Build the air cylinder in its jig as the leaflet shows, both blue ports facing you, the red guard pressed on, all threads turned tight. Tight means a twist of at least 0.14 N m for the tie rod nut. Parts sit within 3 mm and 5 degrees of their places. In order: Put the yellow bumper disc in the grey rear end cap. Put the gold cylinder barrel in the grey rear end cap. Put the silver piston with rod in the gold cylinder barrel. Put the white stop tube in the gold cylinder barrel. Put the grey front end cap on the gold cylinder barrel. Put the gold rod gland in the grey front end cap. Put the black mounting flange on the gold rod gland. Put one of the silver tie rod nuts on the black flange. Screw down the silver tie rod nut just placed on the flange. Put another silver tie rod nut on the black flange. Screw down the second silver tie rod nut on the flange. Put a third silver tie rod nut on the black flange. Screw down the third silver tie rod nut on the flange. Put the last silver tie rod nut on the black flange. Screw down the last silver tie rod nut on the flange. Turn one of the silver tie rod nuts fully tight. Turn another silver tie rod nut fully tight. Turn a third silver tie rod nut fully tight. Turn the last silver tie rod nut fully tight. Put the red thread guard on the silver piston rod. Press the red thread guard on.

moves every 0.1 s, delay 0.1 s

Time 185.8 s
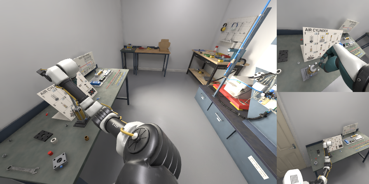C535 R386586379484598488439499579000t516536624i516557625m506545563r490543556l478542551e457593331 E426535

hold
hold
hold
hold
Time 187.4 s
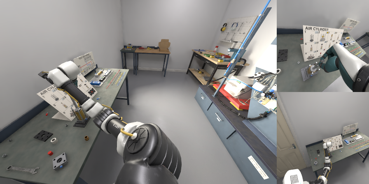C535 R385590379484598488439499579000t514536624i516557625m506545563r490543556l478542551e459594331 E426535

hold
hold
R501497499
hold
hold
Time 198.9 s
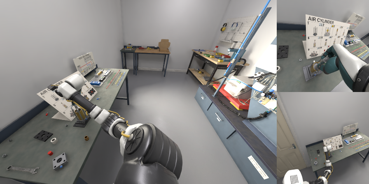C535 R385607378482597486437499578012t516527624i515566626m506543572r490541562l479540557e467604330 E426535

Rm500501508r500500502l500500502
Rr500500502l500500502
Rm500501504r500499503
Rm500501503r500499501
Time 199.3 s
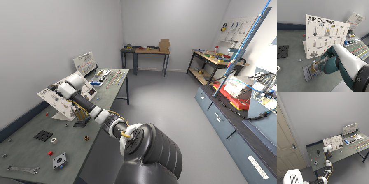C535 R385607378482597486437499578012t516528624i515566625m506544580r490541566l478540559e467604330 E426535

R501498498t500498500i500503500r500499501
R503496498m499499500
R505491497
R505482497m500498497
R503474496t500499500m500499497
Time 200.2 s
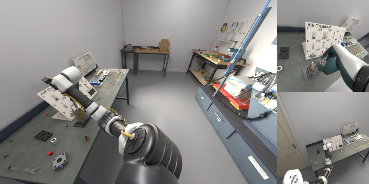C535 R387593377485598489437499578015t515526624i515568625m506543577r490540566l478540559e460597330 E426535

R500482497507499491500
R501487498505500494500
Rm500500499
hold
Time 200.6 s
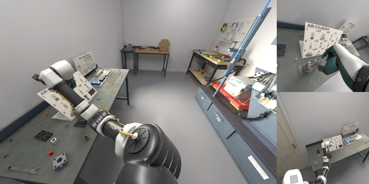C535 R387588377494600496437500578015t515525624i515568625m506543576r490540566l478540559e454594327 E426535

Rm500500499
hold
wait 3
R501498500t500503500i500498500
R501498501t500504500i500496500
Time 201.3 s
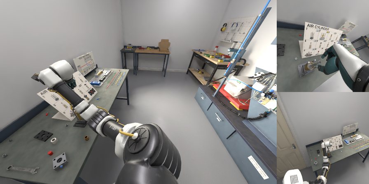C535 R387588377494600496437500578015t515525624i515568625m506543575r490540566l478540559e454594327 E426535

R501498501500500499500t500504500
Rt500504500i500496500
R501498498500500500500t500504500i500496500
Ri500496500
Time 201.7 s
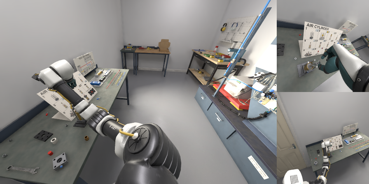C535 R387588378495600496437500578008t515530624i516564626m506543575r490540566l478540559e453593327 E426535

Rt499504500i500496500
Rt499504500i500496500
R501500499i500496500
R501503498t500504500i500495500
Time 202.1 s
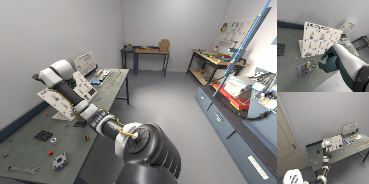C535 R387588378495600496437500578002t515534624i516560626m506543575r490540566l478540559e454593327 E426535

R501504498t500504500i500495500
R501503498t500504500i500495500
R501503499t500504500i500496500
R500504499t500504500
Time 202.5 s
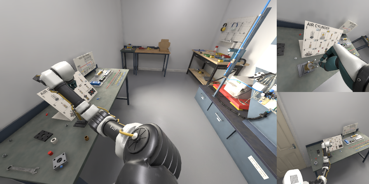C535 R387590377495600496437500578000t515539624i516555626m506543575r490540566l478540559e454594327 E426535

R500504500t500505498i501492497m500500499
R499505500t502515494i503483493m500500497r500500498l500500498
R499506500t503524489i505475488r500500497
R499508500t502514496i502490496m500500497l501500497
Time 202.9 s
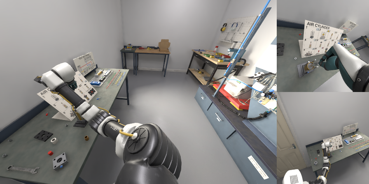C535 R387591378494600496437500578000t515539624i517548625m506543573r490540565l478540558e455595327 E426535

R498510500t502515495i502490496m500500497r500500497
R498512501t504528488i505475487m500500497r500500497l501501498
R498513500m500500497r500500497l500500498
R499513500m500500497r500500497l500500498
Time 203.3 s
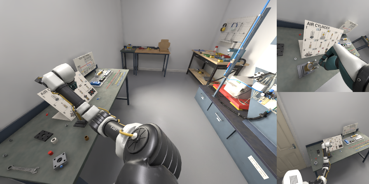C535 R386592379494600496437499578000t515541624i518550625m506543570r490540562l479540556e455595327 E426535

R499512499m500500497r500500497l500500498
R500512499m500500497l500501498
R500513498m500500497r500501498l500501498
R500513498m500501498l500501498
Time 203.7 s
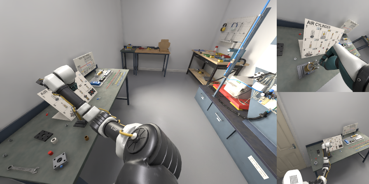C535 R385595379494600496437499578000t514542624i517550625m506543566r491540558l479540553e455596327 E426535

R500513498m500501498
R500512498r499501499l500501499
R500512498m500501499
R500512499r499501499
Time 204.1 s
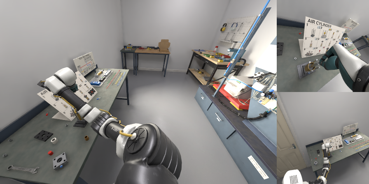C535 R385598379494600496437499578000t514542624i517550625m506544563r490541557l478541551e456598327 E426535

R501513499r500502499
R501513498
R501513498
R500512498
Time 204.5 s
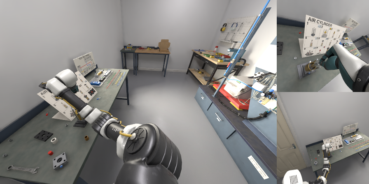C535 R386600379494600496437499578000t514542624i517550625m506545563r490543556l478542551e457599327 E426535

R500513498
R500513498
R500513498
R501513499
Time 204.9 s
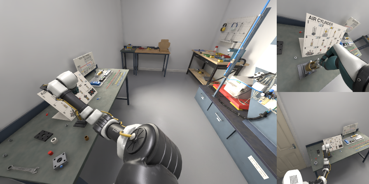C535 R385602379494600496437499578000t514542624i517550625m506545563r490543556l478542551e458601326 E426535

R501516499
R500518498
R500520498
R500523499
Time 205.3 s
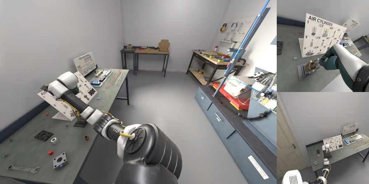C535 R385603380493600497437498578000t514543624i517550625m506545563r490543556l478542551e458601327 E426535

R500525499
R499528498
R499530498
R497501501500500499500
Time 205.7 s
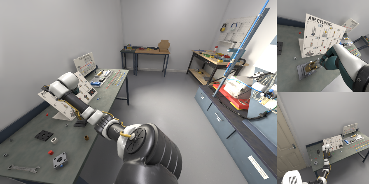C535 R385603381492600498437496578000t513543624i517551625m506545563r490543556l478542551e458601328 E426535

hold
R497502502500500500500
Rt504520492i504479491
Rm500500501r500500501
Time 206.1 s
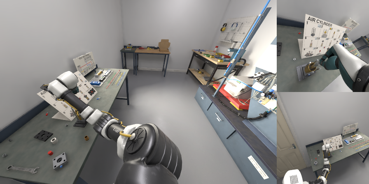C535 R385602380492600498437497578000t513543624i517550625m506545563r490543556l478542551e459601326 E426535

Rt504516494i503484493l501499501
R501502497t503501500i500501500m500499504r500499504l501498503
R500500498t503513496i502489496m500499506r500498505l501498505
R500497499t505527488i505474487m500499503r500499502l500500502
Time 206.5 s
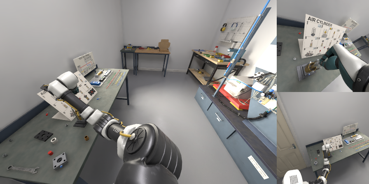C535 R385602380492600498437497578000t513542624i517551625m506545564r490543557l479541552e459601327 E426535

R500494499m500500499r500501498l500501499
R501491498t505522491i504478490r500501497
R501490498t505518493i503481492m500500497l500501498
R501492498t506519492i504480491m500501498
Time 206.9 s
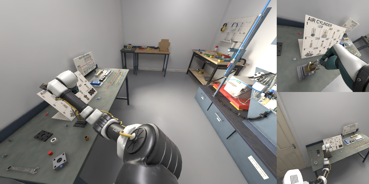C535 R385601380492600497437497578000t511544624i517551625m506544566r490542558l478541553e459600326 E426535

Rt505516494i503483493
Rt505510497i502490496m500500501r500500501l501499501
Rt505514495i503486494m500499502
Rt505519493i503481492
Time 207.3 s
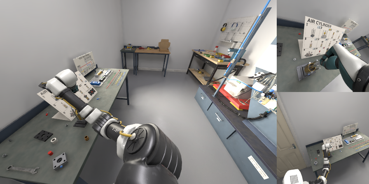C535 R385599380492600497437497578000t512543624i517551625m506545564r490542558l478541552e458599326 E426535

Rt504518493i501482492m500501498r499501497l500501498
Rt502507497i496493497m500500497r499501497l500501498
Rt503497500i498502500m500501499r500500499l500500499
Rt504500500i501500500m500499504r500499504l500499503
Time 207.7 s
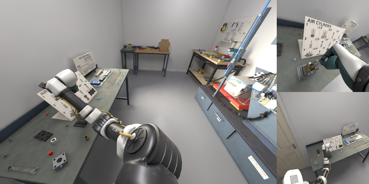C535 R385599380492600497437497578000t510543624i517550625m506544564r490543556l478542551e458599326 E426535

Rt504503499i501497499r500499502l500500501
R501495498t503501500i500499500m500499504r500500502l500500502
R501489498t503489501i499511502m500500504r500500502l500500502
R502486494497500503500t502478501i498522501m500500506r500497504l501498506
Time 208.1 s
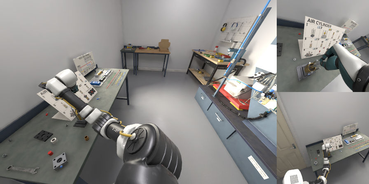C535 R385598380492600497437497578000t511542624i518552626m506543568r490542559l478541554e457599326 E426535

R504489488494501507500t502477500i498524500r500497504
R506493489493501508500i499516498r500498504l501499503
R505495493494501507500m500500501l500500502
R504496498i499502499l500500501
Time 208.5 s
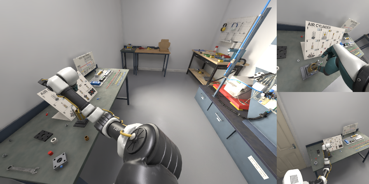C535 R386595376485599491438498579024t514520624i516574626m506544574r490539564l479539559e461600329 E426535

R502497498499500502500r500501501
Rr500501501
R500498498t501501501i500499500
Rt501501500
